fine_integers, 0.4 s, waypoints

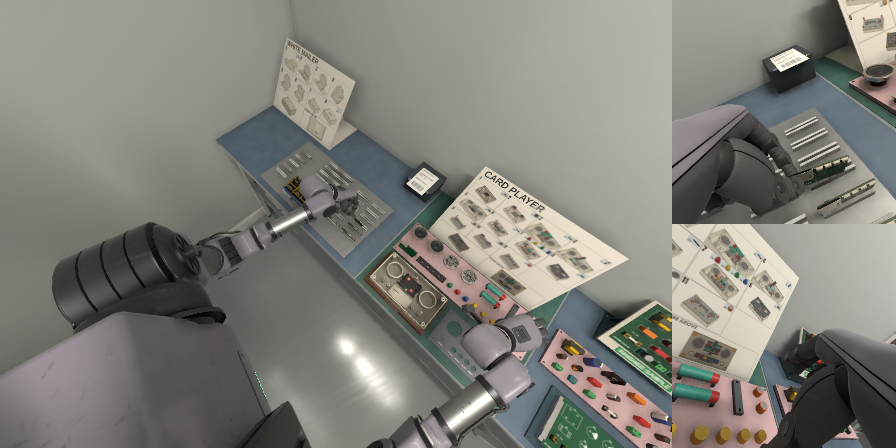R 619 -189 138, 34 -19 -92, 88 -27 38, 96, tips 15 -12 123, 26 105 124, 5 106 125, -16 106 122, -40 102 103. L 474 381 73, 5 -26 -96, -98 -19 -1, 0, tips 22 -38 124, 21 -53 124, 5 -36 73, -11 -33 67, -26 -32 63. Base. Camera 193 51 869, 23 36 -90, 84 -55 0
61949,-18943,13850,22354,16308,2389,9600,1503,-1205,12306,2592,10542,12444,500,10633,12532,-1610,10618,12174,-3972,10202,10318,47401,38116,7286,22777,-18894,3111,0,2162,-3763,12414,2094,-5271,12401,500,-3554,7252,-1061,-3263,6705,-2578,-3186,6251,0,0,0

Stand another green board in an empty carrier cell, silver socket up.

61926,-18957,13845,22349,16303,2385,9600,1499,-1201,12307,2592,10539,12445,500,10631,12533,-1610,10615,12175,-3972,10200,10320,42310,43146,13316,25169,-21649,-3658,0,2157,-4556,12128,1994,-4582,12125,500,-3491,7281,-1088,-3236,6680,-2539,-3155,6181,-5,31,2
